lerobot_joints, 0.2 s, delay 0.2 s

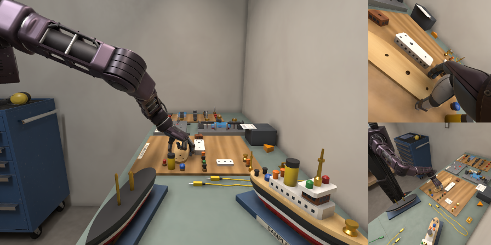R joints 55 53 -91 84 28 -67 111, 501 -360 29, 1 -1 -100, 57 -82 2, 66, tips 13 0 105, 19 79 105, 5 79 105, -8 34 54, -18 33 49. Torso joints 805. Base. Camera -110 -840 357, 77 58 -26, 60 -80 -1
{"j1.pos": 55.3, "j2.pos": 53.4, "j3.pos": -91.4, "j4.pos": 84.3, "j5.pos": 28.3, "j6.pos": -67.2, "j7.pos": 111.2, "grip.pos": 82, "thumb_x.pos": 12.9, "thumb_y.pos": -0.2, "thumb_z.pos": 104.7, "index_x.pos": 19.4, "index_y.pos": 78.9, "index_z.pos": 105.5, "middle_x.pos": 5.0, "middle_y.pos": 78.7, "middle_z.pos": 105.2, "ring_x.pos": -8.2, "ring_y.pos": 34.2, "ring_z.pos": 54.2, "little_x.pos": -17.9, "little_y.pos": 33.1, "little_z.pos": 48.8, "t1.pos": 804.8, "forward.pos": 0.0, "left.pos": 0.0, "turn_left.pos": 0.0}

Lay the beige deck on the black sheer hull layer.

{"j1.pos": 56.0, "j2.pos": 54.3, "j3.pos": -91.0, "j4.pos": 85.9, "j5.pos": 28.9, "j6.pos": -68.3, "j7.pos": 110.6, "grip.pos": 83, "thumb_x.pos": 13.0, "thumb_y.pos": 0.1, "thumb_z.pos": 104.7, "index_x.pos": 19.2, "index_y.pos": 79.1, "index_z.pos": 105.4, "middle_x.pos": 5.0, "middle_y.pos": 78.7, "middle_z.pos": 105.3, "ring_x.pos": -8.2, "ring_y.pos": 34.0, "ring_z.pos": 55.4, "little_x.pos": -18.0, "little_y.pos": 33.1, "little_z.pos": 49.7, "t1.pos": 804.8, "forward.pos": -0.1, "left.pos": 0.2, "turn_left.pos": 0.0}
